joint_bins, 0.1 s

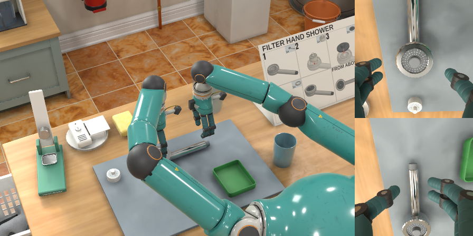R joints 143 -1 -73 23 102 -103 -130, 515 185 111, 0 0 -100, -99 -11 0, 43, tips 0 -30 146, 12 29 147, -12 29 147. L joints -10 137 43 88 -53 86 -153, 499 342 110, 1 -1 -100, -100 -3 -1, 98, tips 0 58 146, 12 -57 147, -12 -57 147. Torso joints 368. Base. Camera -691 636 1351, 70 -21 -68, -31 -95 -2

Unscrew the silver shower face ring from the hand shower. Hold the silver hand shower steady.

123 131 128 138 127 132 134 64 128 122 130 128 132 129 128 132 129 125 127 129 131 126 124 117 183 128 134 127 128 124 127 128 124 127 128 128 128 128
